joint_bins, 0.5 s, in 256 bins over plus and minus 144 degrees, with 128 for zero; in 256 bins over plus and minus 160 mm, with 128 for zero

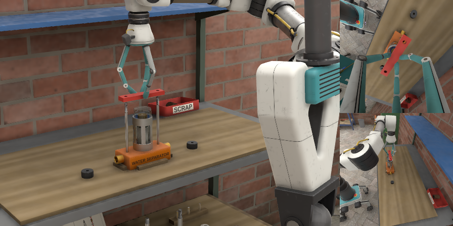R joints 119 33 -97 100 110 -93 78, 598 -105 223, 0 0 -100, 98 -21 0, 24, tips 0 -24 200, 11 9 198, -13 9 198. Torso joints 287. Base. Camera -491 1066 637, 61 -74 -29, -77 -64 -1

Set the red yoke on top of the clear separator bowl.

126 128 127 129 126 130 129 14 128 128 128 128 128 128 128 128 128 128 128 128 128
